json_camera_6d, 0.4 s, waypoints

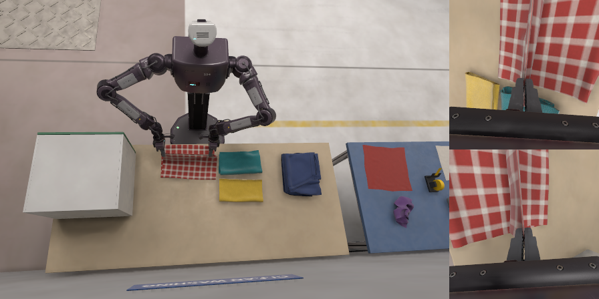R -401 32 1817, 7 76 65, 9 64 -76, 2. L -96 31 1849, -18 76 62, -9 -64 76, 2. Base. Camera 2686, 10 -33 -94
{"right": {"position": [-0.401, 0.032, 1.817], "rotation": [0.993, -0.117, 0.022, 0.092, 0.642, -0.761], "gripper": 0.002}, "left": {"position": [-0.096, 0.031, 1.849], "rotation": [-0.979, -0.085, -0.187, -0.089, -0.644, 0.759], "gripper": 0.002}, "base": [0.000, 0.000, 0.000]}

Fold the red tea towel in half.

{"right": {"position": [-0.406, 0.014, 1.849], "rotation": [0.993, -0.112, 0.024, 0.089, 0.620, -0.779], "gripper": 0.004}, "left": {"position": [-0.094, 0.013, 1.883], "rotation": [-0.982, -0.082, -0.170, -0.085, -0.617, 0.783], "gripper": 0.000}, "base": [0.000, 0.000, 0.000]}
